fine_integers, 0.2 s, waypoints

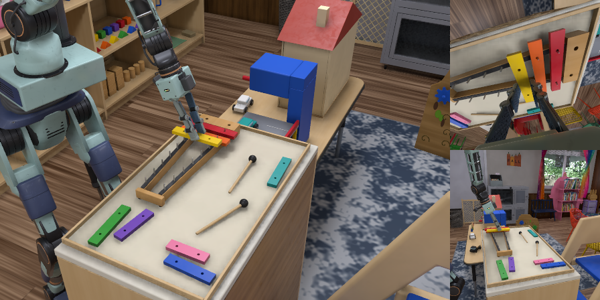R 407 245 90, 39 11 -92, -28 96 0, 27. Camera 1306 -585 888, -56 59 -58, 73 69 0
40679,24516,8970,-3824,27049,735,2669

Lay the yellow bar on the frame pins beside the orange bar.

40663,24508,8463,-3807,27043,791,1788
